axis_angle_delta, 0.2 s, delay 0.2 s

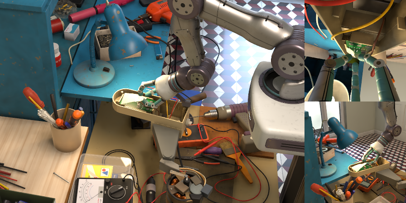R 438 -112 53, 69 -21 -69, 46 86 21, 16, tips 0 -15 123, 13 7 123, -13 7 123. Camera 310 1024 1103, 7 -73 -68, -99 -13 4

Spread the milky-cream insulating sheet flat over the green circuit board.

position: -1.5 0.3 0.2; rotation: -0.69 0.24 0.69 9.1; gripper: 1.8; thumb: 0.0 0.0 0.0; index: 0.1 0.0 0.0; middle: -0.1 0.0 0.0
